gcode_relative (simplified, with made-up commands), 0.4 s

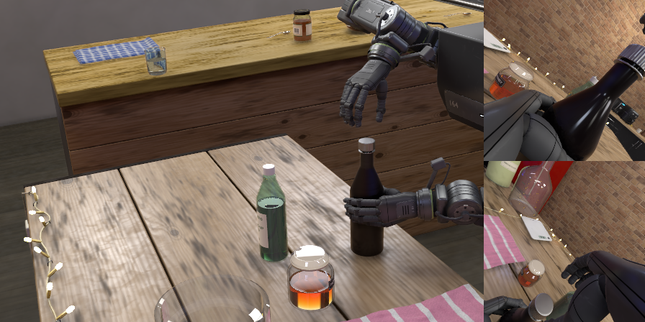R 532 187 293, 14 11 -98, 93 33 17, 59, tips 12 3 104, 18 75 105, 3 76 105, -10 76 102, -23 76 91. L 546 182 123, 34 -93 -11, -94 -34 0, 76, tips 14 10 103, 18 -78 106, 5 -78 106, -9 -80 103, -22 -80 90. Camera 1202 1272 761, -32 -86 -39, -92 37 -7

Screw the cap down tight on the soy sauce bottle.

T1 G91 G1 X-14.5 Y-13.4 Z18.7 A6.8 B-7.5 C-0.5 S59.7
T1 M100 (little) -0.1 1.1 -0.1
T2 G91 G1 X-0.3 Y-0.6 Z0.9 A0.0 B0.0 C0.0 S80.6
T2 M100 (index) 0.0 -1.5 -0.5
T2 M100 (middle) 0.0 -1.4 -0.1
T2 M100 (ring) -0.1 -0.3 -0.7
T2 M100 (little) -0.2 -1.2 -0.5
